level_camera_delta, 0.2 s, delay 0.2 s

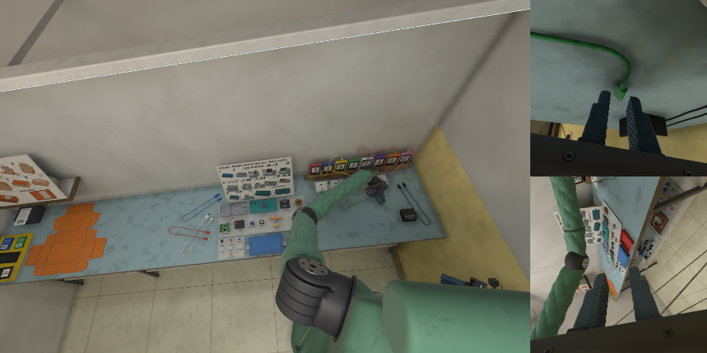R 581 1129 153, -72 43 55, 27 90 -35, 24. L 519 1394 618, 39 77 -50, 88 -15 45, 20. Base. Camera 1422, -10 85 51, 99 11 0

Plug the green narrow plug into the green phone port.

R500500501500500500500 L502510498500500500510 B500500500
